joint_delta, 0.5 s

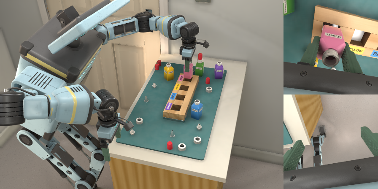R joints 7 126 24 129 115 -68 49, 385 -314 181, 0 0 -100, 0 -100 0, 110. L joints 114 52 -78 88 86 -98 31, 562 349 131, 0 0 -100, -7 -100 0, 41. Torso joints 381. Base. Camera 775 -1111 1074, -25 76 -60, 96 27 -6

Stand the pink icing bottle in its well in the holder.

R501500500500501499500500 L485505467503494545499498 B500500500
